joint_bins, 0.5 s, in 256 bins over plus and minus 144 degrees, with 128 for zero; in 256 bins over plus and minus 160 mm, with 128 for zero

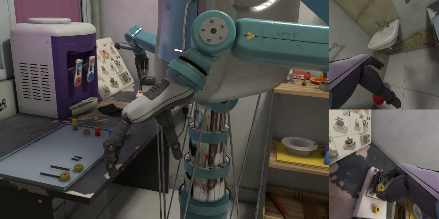R joints -19 2 73 110 -11 -90 67, -21 -615 843, 1 0 -100, -73 -69 -1, 16, tips 13 29 125, 24 62 125, 6 59 125. L joints -21 56 3 134 29 -64 38, 350 341 921, 0 0 -100, -100 0 0, 96, tips 15 12 123, 21 -106 124, 4 -106 125. Torso joints 380. Base. Camera 534 787 1163, -41 -86 -31, -90 43 2

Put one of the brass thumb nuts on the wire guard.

144 137 135 114 111 111 149 2 128 128 128 128 128 128 128 128 128 128 128 128 128 128 128 128 255 128 128 128 128 128 128 128 128 128 127 128 128 128
